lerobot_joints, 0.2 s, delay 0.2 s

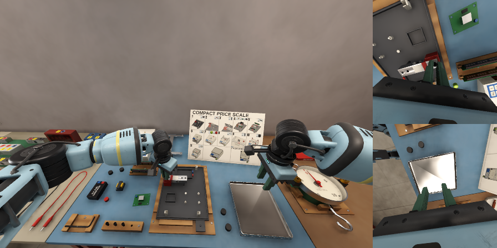R joints 94 59 -84 120 -92 92 150, 388 -265 185, 0 1 -100, 100 1 0, 33. L joints 89 26 -93 91 80 -82 -145, 472 110 79, 0 0 -100, 50 86 0, 9. Torso joints 507. Base. Camera 117 3 602, 84 3 -55, 3 -100 0
{"right_j1.pos": 94.4, "right_j2.pos": 58.6, "right_j3.pos": -84.0, "right_j4.pos": 119.8, "right_j5.pos": -92.2, "right_j6.pos": 91.9, "right_j7.pos": 150.4, "right_grip.pos": 30, "left_j1.pos": 88.7, "left_j2.pos": 26.4, "left_j3.pos": -93.1, "left_j4.pos": 90.7, "left_j5.pos": 79.5, "left_j6.pos": -82.0, "left_j7.pos": -144.9, "left_grip.pos": 8, "t1.pos": 506.6, "forward.pos": 0.0, "left.pos": 0.0, "turn_left.pos": 0.0}

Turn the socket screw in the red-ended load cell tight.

{"right_j1.pos": 94.7, "right_j2.pos": 58.7, "right_j3.pos": -83.7, "right_j4.pos": 120.1, "right_j5.pos": -92.1, "right_j6.pos": 92.1, "right_j7.pos": 150.5, "right_grip.pos": 30, "left_j1.pos": 88.9, "left_j2.pos": 26.5, "left_j3.pos": -92.6, "left_j4.pos": 90.9, "left_j5.pos": 79.9, "left_j6.pos": -82.5, "left_j7.pos": -133.1, "left_grip.pos": 21, "t1.pos": 505.1, "forward.pos": 0.1, "left.pos": 0.1, "turn_left.pos": 0.0}
